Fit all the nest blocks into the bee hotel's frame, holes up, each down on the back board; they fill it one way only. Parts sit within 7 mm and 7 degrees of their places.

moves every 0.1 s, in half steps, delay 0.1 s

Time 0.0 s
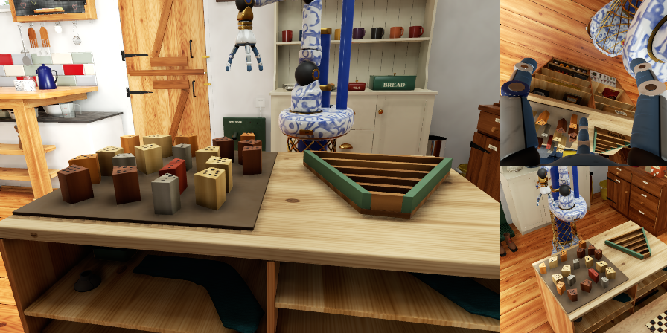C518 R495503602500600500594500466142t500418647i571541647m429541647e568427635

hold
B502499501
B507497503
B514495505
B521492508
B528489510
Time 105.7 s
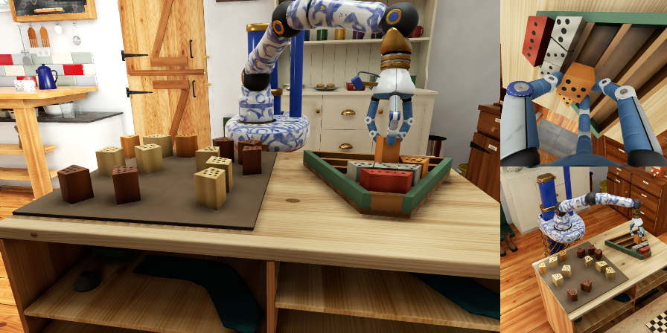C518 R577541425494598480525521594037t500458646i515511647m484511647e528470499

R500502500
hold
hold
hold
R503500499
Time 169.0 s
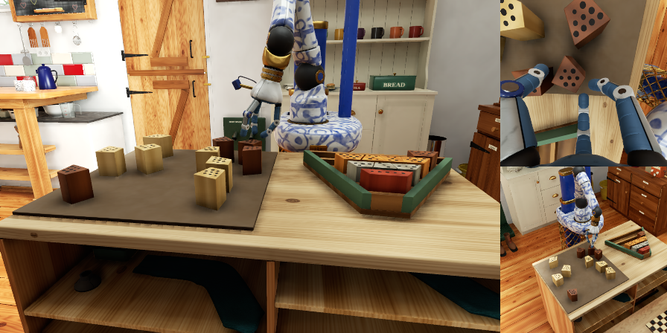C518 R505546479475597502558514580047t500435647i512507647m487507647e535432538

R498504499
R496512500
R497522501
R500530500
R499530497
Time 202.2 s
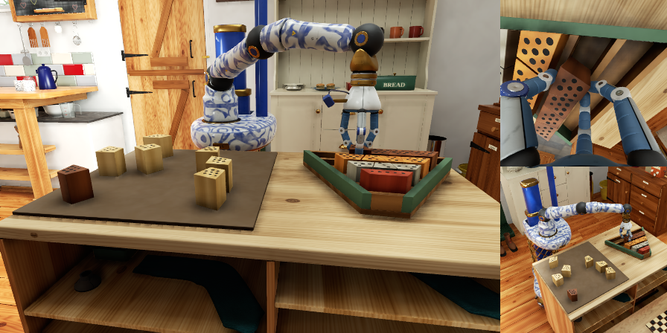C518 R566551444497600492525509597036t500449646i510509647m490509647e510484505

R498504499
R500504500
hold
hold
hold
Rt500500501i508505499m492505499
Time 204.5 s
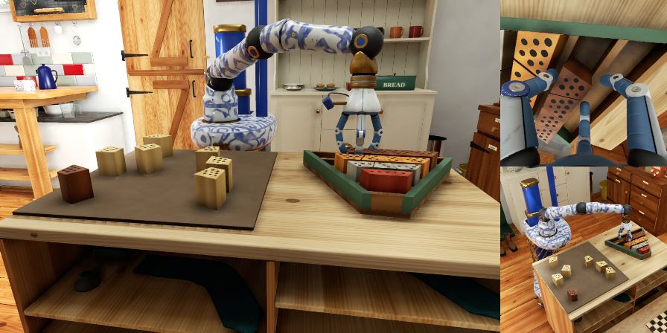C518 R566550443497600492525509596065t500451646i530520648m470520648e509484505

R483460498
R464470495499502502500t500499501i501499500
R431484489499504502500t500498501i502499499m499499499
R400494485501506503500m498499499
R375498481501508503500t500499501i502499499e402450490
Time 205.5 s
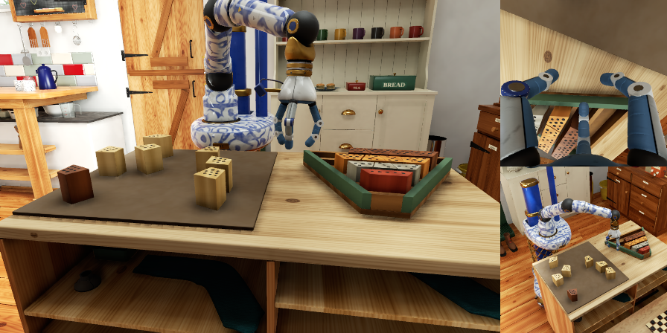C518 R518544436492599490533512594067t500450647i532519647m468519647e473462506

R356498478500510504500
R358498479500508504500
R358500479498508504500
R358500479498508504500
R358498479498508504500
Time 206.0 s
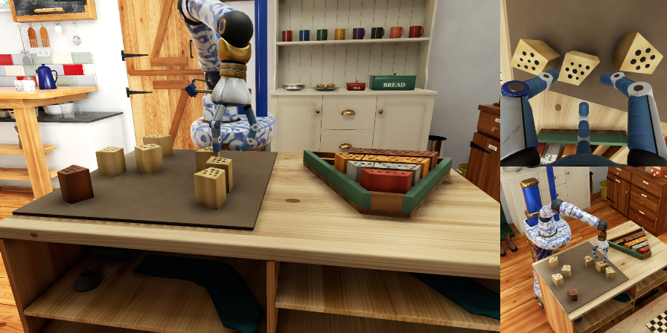C518 R479544430489599490541514590067t500450647i532519647m468519647e455459509

R358500479498510504500
R356500478499510506500e445522501
R358500479497508505500
R358500479498508504500
R358500479497508505500
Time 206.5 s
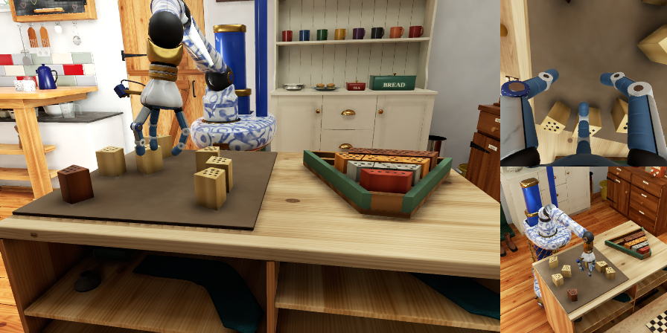C518 R440544425485598490547516587067t500450647i532519647m468519647e440465509

R367500479497508505500
R381500482497508505500
R411504486498506504500
R442508490
R473508495
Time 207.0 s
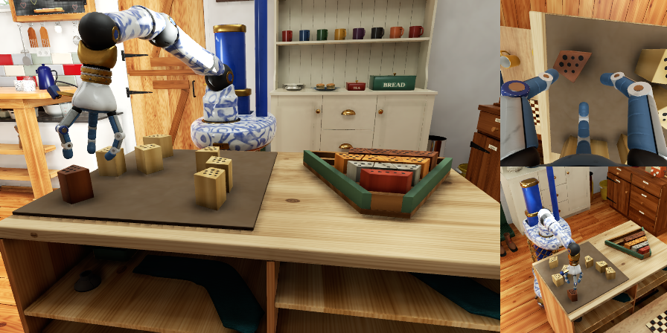C518 R409544420482598490552518583067t500450647i532519647m468519647e434477506

R492506498
R500504500499502502500
hold
hold
hold
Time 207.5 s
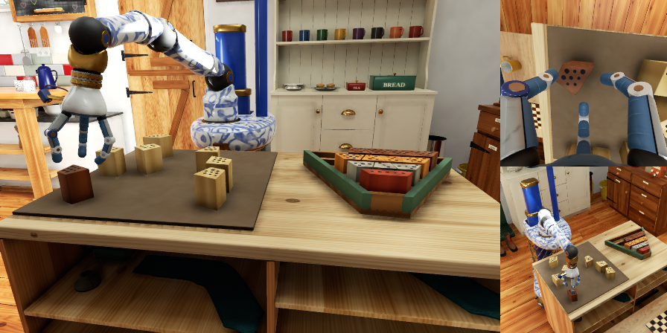C518 R407546420481598490553519583067t500450647i532519647m468519647e433477506

Rt500485500i492495502m508495502
Rm507496502
Ri492495502m508495502
Ri489494500m510494500
Ri488493498m511493499
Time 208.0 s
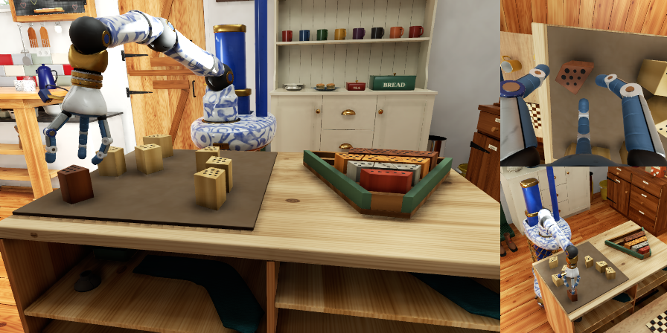C518 R407546420481598490553519583064t500435647i524514649m476514649e433477506

Ri488493498m512493498
Ri492496498
hold
hold
R500500500
R500504500
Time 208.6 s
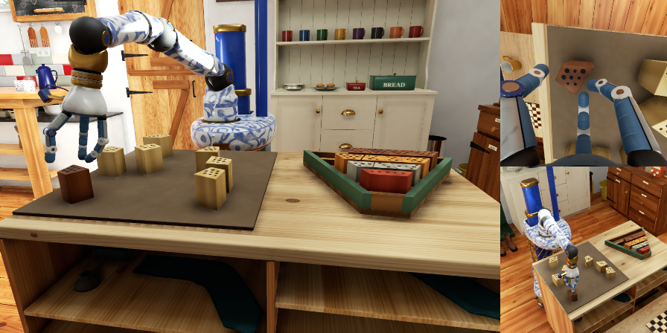C518 R407546420481598490553519583046t500435647i512507647m488507647e433477506

R500508500
R499512502
R499512502
R499510502
R500510500
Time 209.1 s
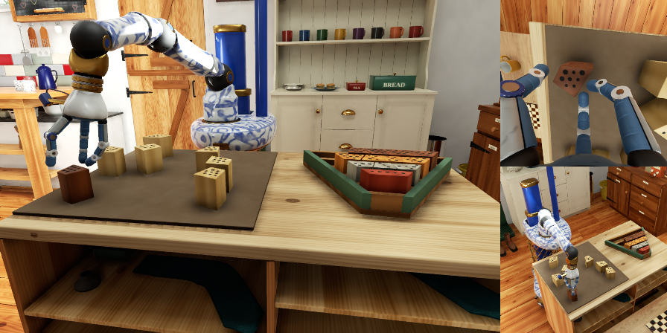C518 R407548420481598490553519583046t500435647i512507647m488507647e433478506

R500512500
R500512500
R500510500
R500510500
R500510500
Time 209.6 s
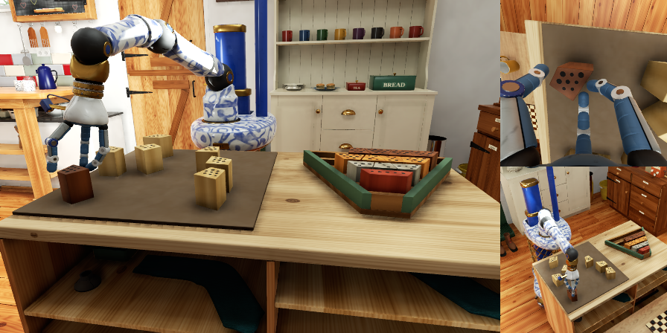C518 R407551420481598490553519583046t500435647i512507647m488507647e433479505

R500510500
R499510497
R499510497
R497508496
R497504496
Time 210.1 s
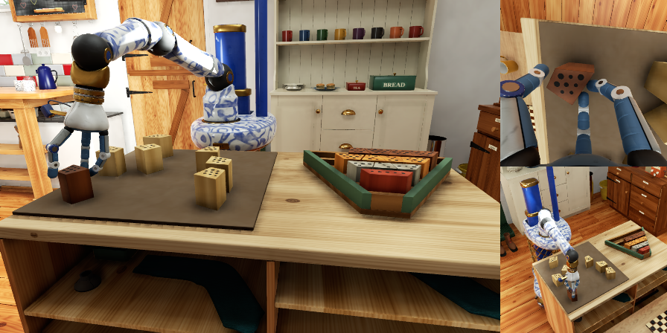C518 R406554419481598490553519583046t500435647i512507647m488507647e433481505

R497502496
hold
hold
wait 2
Rt500515500
hold
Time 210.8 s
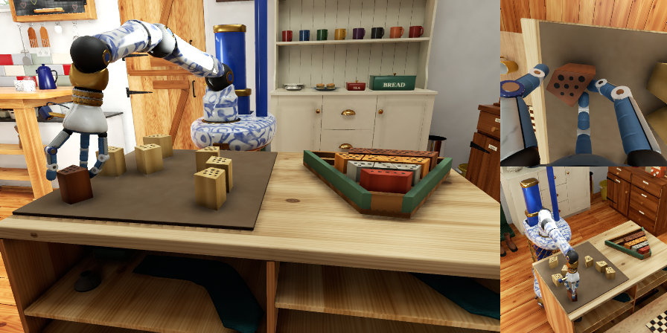C518 R406555419481598490553519583044t500437647i512507647m488507647e433481504

hold
Rt500509499i500499499
Rt500511499i500497499m501497499
Rt500514498i500495498m501496498
Rt500515498i500493498m501494497
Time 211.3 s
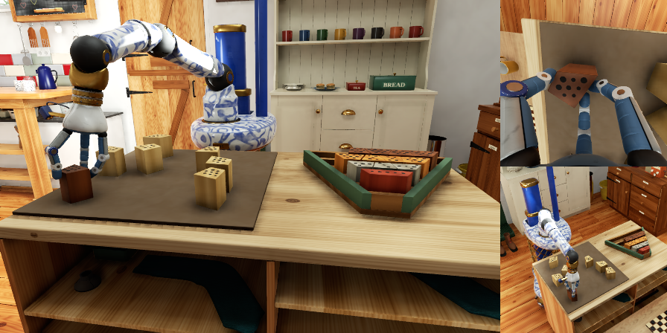C518 R406555419481598490553519583038t500448646i512509647m488509647e433481504

Rt500516498i500491498m501492497
Rt500517499i499489498m501490497
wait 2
R516480504500498500500
R537454508499496502500
R570422516497496501500
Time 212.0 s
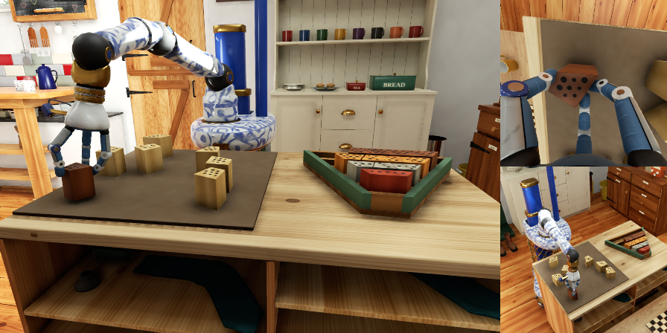C518 R410550419480597489551519583038t500449647i512509647m488509646e434477506

R599404522498494499500
R624418526500492500500
R638446528500490500500e544436527
R645474529500490500500e543450522
R645492529500492500500
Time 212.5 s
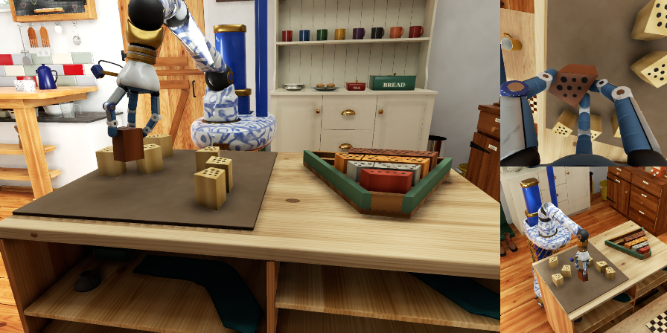C518 R442533426480597486545522587038t500449647i512509647m488509646e445457514

R645500529500492500500
R644500531500490500500
R642500530499490497500
R642500530499492497500
R642500530500492500500
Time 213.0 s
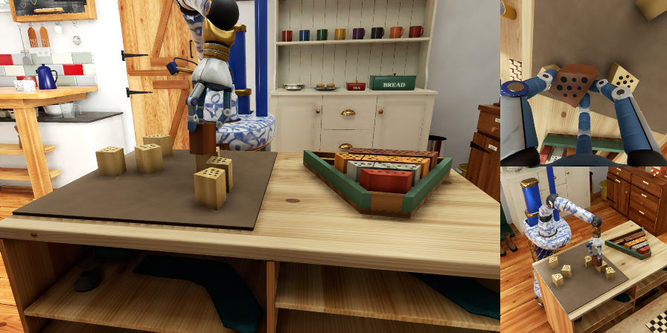C518 R481533434481597483538523590038t500449647i512509647m488509646e460451516

R642500530500490500500
R640500529498490499500
R641500528498492499500
R643500528498492499500
R642500530498490499500
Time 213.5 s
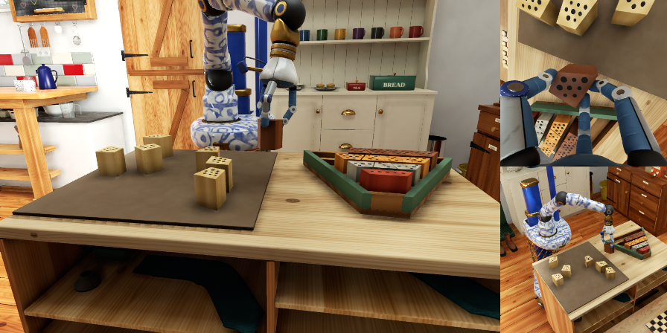C518 R520533442482596480530524592038t500449647i512509647m488509646e479453513

R637500530498490499500e574534487
R630500526498492499500
R606504521498494499500
R579508518498494499500
R544524511
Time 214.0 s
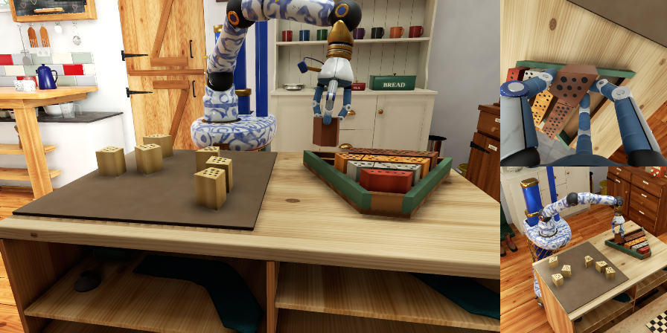C518 R551534448483596478524525594038t500449647i512509647m488509646e498463511

R519538503
R504536500
R500526500
R500516500
R500508500
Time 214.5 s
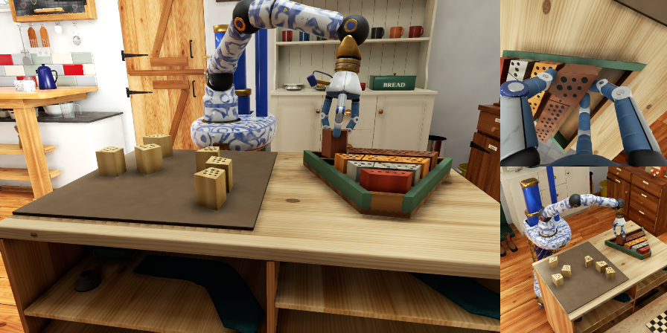C518 R554543448484596478523526594038t500449647i512509647m488509646e500466510

R500504500
hold
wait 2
R502500501
R505500498499500502500
R506502496501502503500
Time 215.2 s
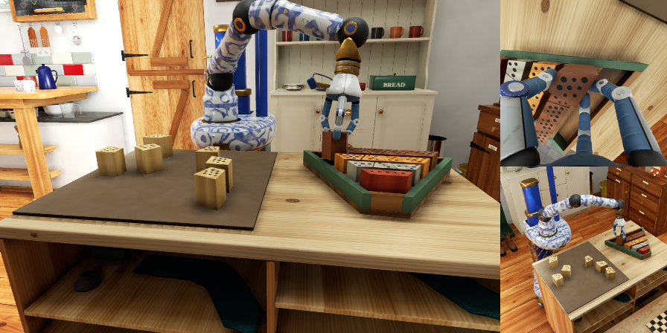C518 R554543448484596478523526594038t500449647i512509647m488509646e501467509

R504504497
R501506498
R500508500
R501508503
R500506504
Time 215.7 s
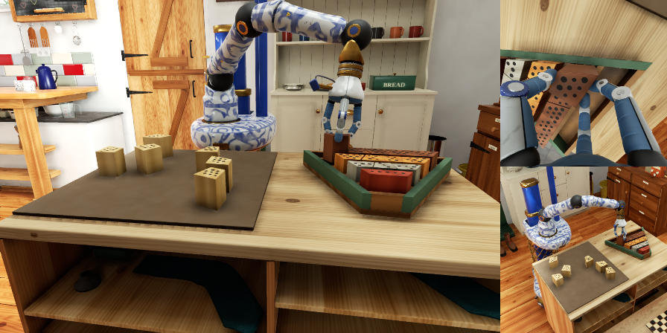C518 R555545448483596478524525594038t500449647i512509647m488509646e502468509

R500502504
R499502502
R498506499503500499500
R498508495507500499500
R499508493510500498500
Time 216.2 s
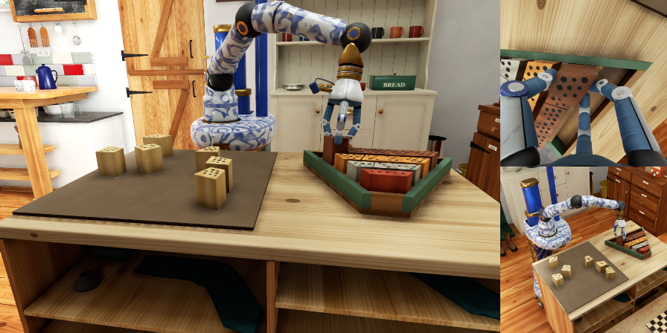C518 R555547448483596480524524594038t500449647i512509647m488509647e502470508

R498508495509500496500
R498508495508500497500
R498508495507500499500
R498510495505500498500
R497510496
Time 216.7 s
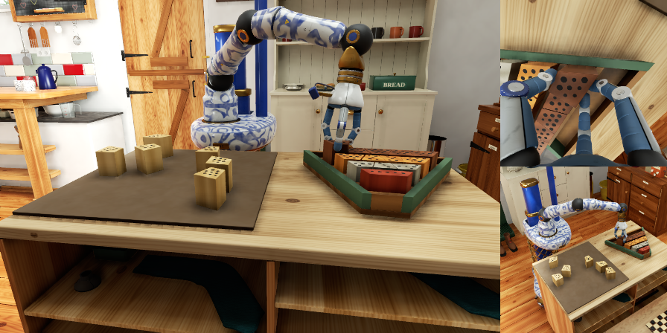C518 R555550447485598488524516596038t500449647i512509647m488509647e502475506

R498510499
R501510498500500500500t500501500i499496498m500496500
R501508498i499494498m500494500
R498508499i498492497m501491500
R498506499t500505499i498490496m501490499
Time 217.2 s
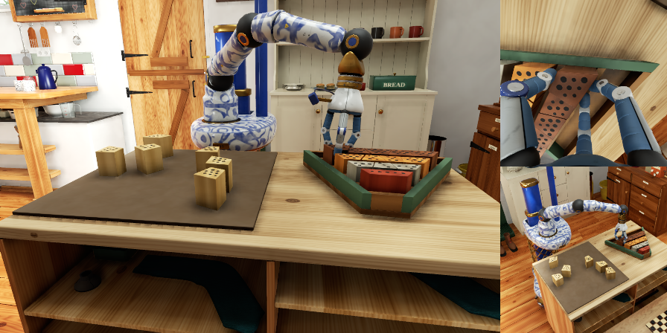C518 R555552447486598489524514596039t500447647i512509647m488509647e502476505

Rt500508499i498489496m501489498
Rt500511499i497489496m500488497
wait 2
Rt500506501i508505500m492505500
Rt500509501i507504499m493504499
Rt500511501i508504499m492504499
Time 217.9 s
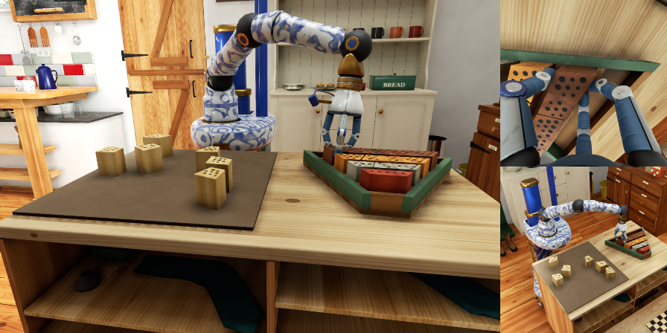C518 R555553447486598489524514596041t500447647i514509646m487509647e502476505

Rt500511499i509502498m491502498
Ri509501498m490501499
Rt500506498i511500499m488501500
Rt500503497i514502500m484502501
hold
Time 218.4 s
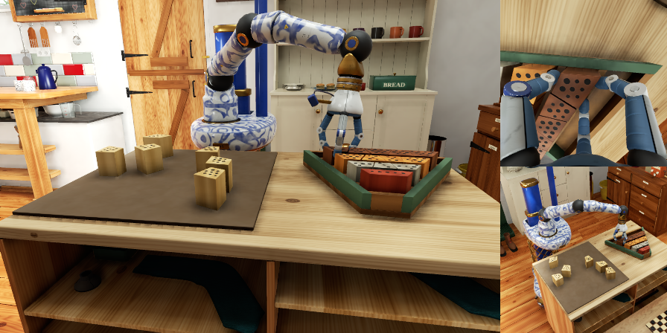C518 R555553446485598488524515596056t500453647i527514644m474515646e502476505

Rt500496501i504505503m497505503
R499500502t500494502i500505503m503504502
Rt500492503i497503502
R500500500t500495502i498500500m503500500
Rt500498502m501499500
